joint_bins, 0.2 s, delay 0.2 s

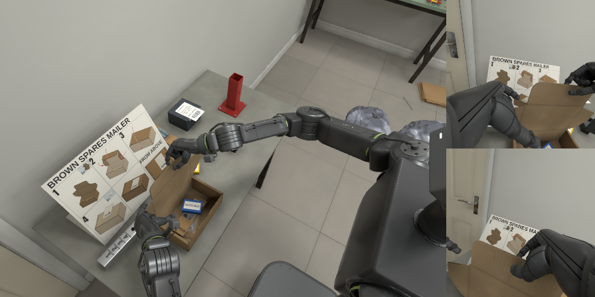R joints 64 26 -68 93 32 -51 75, 633 21 283, 22 50 -83, 96 2 26, 5, tips 13 26 104, 13 51 106, 5 37 62, -9 34 54, -18 33 50. L joints 46 56 -56 106 54 -33 80, 580 152 252, 16 -77 -62, -98 -21 0, 51, tips 12 4 105, 12 -83 106, 5 -36 62, -8 -34 56, -18 -33 50. Torso joints 762. Base. Camera 296 365 975, 27 -55 -79, -85 -52 7

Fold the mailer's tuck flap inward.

128 128 128 128 128 128 128 0 128 131 128 129 125 127 128 128 128 128 128 128 128 128 128 128 128 128 128 128 128 128 161 128 128 128 128 128 128 128 128 128 128 128 128 128 128 128 128 128 128 128
